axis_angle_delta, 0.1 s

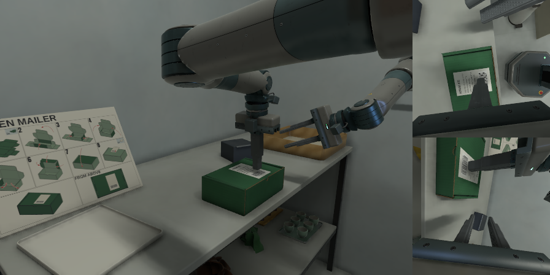R 615 -210 927, 89 17 -42, 41 7 91, 40. L 610 -57 864, 2 -11 -99, -98 -18 0, 0. Base. Camera 55 605 1161, 75 -61 -24, -63 -78 1

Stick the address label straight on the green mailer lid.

right position: 0.0 -0.1 0.0; rotation: 0.23 -0.31 -0.92 0.1
left position: -0.7 -0.2 -1.7; rotation: 0.04 0.99 -0.14 0.3
base: 0.0 0.0 0.0
